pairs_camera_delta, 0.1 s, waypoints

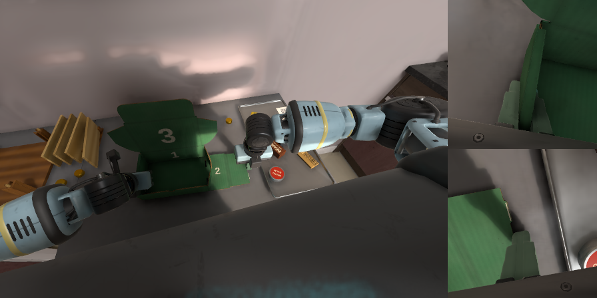R 92 63 612, 0 53 85, 99 -13 8, 0. L -279 91 580, -10 -3 99, 99 -12 9, 9. Base. Head -14 56. Camera 1354, 0 -57 -82

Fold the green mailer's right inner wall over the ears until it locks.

R: position x=-5 y=-7 z=-11 rotation rx=-0.1 ry=-0.5 rz=+0.1 | L: position x=+0 y=+2 z=+6 rotation rx=+0.7 ry=-0.7 rz=+0.1 grip=-9 | base forward=-1 left=+0 turn_left=+0.0 | head pan=+0.6 tilt=-0.2
